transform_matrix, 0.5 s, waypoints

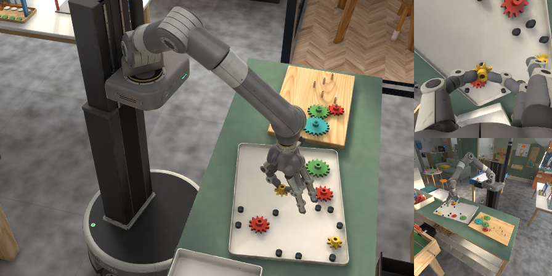R 651 -142 106, 4 -1 -100, 97 -25 4, 18, tips 0 -23 158, 30 99 175, 0 18 160, -30 95 176. Base. Camera 950 -1252 1350, -34 66 -67, 89 46 0
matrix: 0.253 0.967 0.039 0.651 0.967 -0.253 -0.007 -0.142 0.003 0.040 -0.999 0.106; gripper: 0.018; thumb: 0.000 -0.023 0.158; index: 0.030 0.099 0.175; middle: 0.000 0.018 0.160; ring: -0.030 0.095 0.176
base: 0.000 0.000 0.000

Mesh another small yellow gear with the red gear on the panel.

matrix: 0.125 0.991 0.038 0.651 0.992 -0.125 -0.002 -0.017 0.003 0.038 -0.999 0.106; gripper: 0.003; thumb: 0.000 -0.019 0.156; middle: 0.000 0.012 0.157
